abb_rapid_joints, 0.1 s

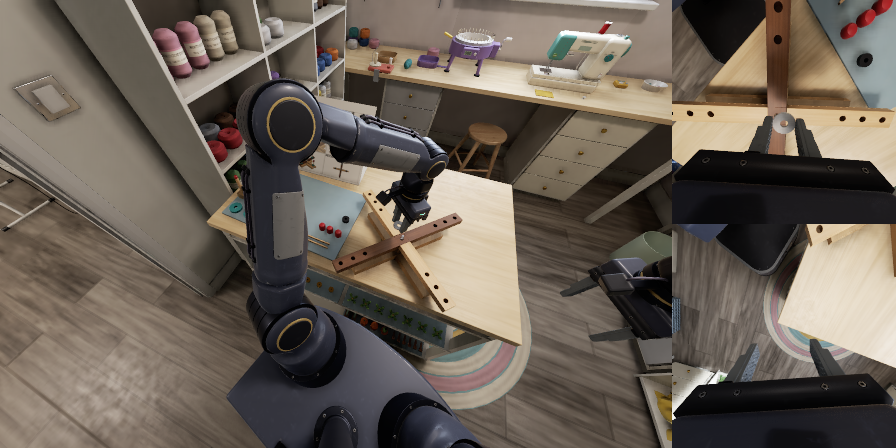R joints -17 8 -15 99 -19 74 57, 406 -260 232, 0 0 -100, 75 66 0, 70. L joints -13 26 5 99 -24 64 -2, 448 131 154, -1 0 -100, 54 84 0, 31. Torso joints 469. Base. Head 37 54. Camera 31 44 673, 47 36 -81, 61 -80 0
T_ROB_R: MoveAbsJ [-17.3,8.1,-14.5,99.4,-18.6,74.3,56.8], vmax, fine, tool0;
T_ROB_R: g_MoveTo 69.7;
T_ROB_L: MoveAbsJ [-13.5,26.4,5.1,98.5,-23.8,64.1,-1.9], vmax, fine, tool0;
T_ROB_L: g_MoveTo 30.8;
Set_torso [468.6];
Set_base [0.0,0.0,0.0];
Set_head [37.3,53.6];

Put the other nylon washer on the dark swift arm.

T_ROB_L: MoveAbsJ [-15.2,29.0,5.5,95.5,-23.7,64.9,-0.2], vmax, fine, tool0;
T_ROB_L: g_MoveTo 0.0;
Set_base [0.1,-0.2,0.0];
